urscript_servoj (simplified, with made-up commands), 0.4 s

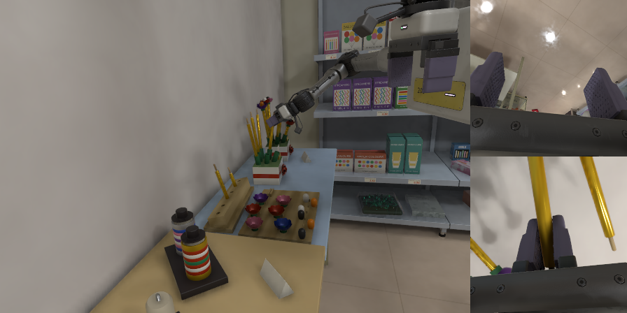R joints 89 86 -115 119 9 -48 -71, 495 -497 248, 82 -25 -52, 42 88 23, 13. L joints 112 73 -83 131 113 -106 61, 342 327 466, 0 0 -100, 0 -100 0, 94. Torso joints 404. Base. Camera 644 832 525, 2 -95 -30, -100 1 -9
right: servoj([1.5464, 1.4959, -1.9998, 2.0844, 0.1554, -0.8433, -1.2355])
right: rq_move(219)
left: servoj([1.9496, 1.2772, -1.4570, 2.2778, 1.9757, -1.8525, 1.0658])
left: rq_move(0)
set_torso([0.404])
set_base([0.000, 0.000, 0.0000])

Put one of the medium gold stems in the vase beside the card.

right: servoj([1.5244, 1.4751, -2.0056, 2.0680, 0.1279, -0.8444, -1.2028])
right: rq_move(226)
set_base([0.000, 0.000, -0.0003])
